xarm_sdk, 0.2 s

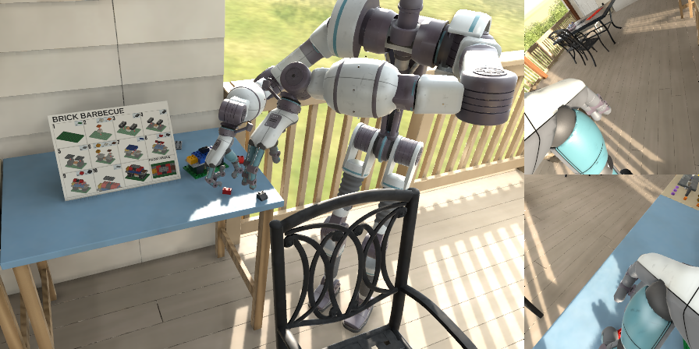R 470 -394 851, -10 33 -94, 90 -36 -22, 27, tips 24 26 133, 25 91 135, 9 54 93. L 682 -127 1126, 0 0 -100, -100 0 0, 119, tips 21 13 152, 30 -130 154, 6 -130 154. Base. Camera 1585 393 1803, -72 -42 -56, -54 84 7
right.set_servo_cartesian([469.5, -394.1, 850.9, -166.6, -15.4, 64.5])
right.set_gripper_position(190)
right.move_thumb(24.1, 25.5, 133.3)
right.move_index(24.9, 90.9, 135.0)
right.move_middle(8.7, 54.1, 92.8)
left.set_servo_cartesian([682.4, -127.4, 1125.9, -180.0, 0.1, -90.0])
left.set_gripper_position(850)
left.move_thumb(21.4, 13.5, 151.9)
left.move_index(29.9, -129.6, 153.6)
left.move_middle(5.8, -130.1, 154.5)
base.move(0.0, 0.0, 0.0)

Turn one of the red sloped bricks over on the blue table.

right.set_servo_cartesian([464.1, -398.5, 848.7, -166.2, -12.3, 79.3])
right.move_thumb(24.1, 25.4, 133.2)
right.move_index(24.9, 90.9, 134.9)
right.move_middle(8.7, 54.0, 92.4)
left.set_servo_cartesian([682.1, -127.1, 1126.2, -180.0, 0.1, -90.0])
base.move(-0.1, 0.0, 0.0)
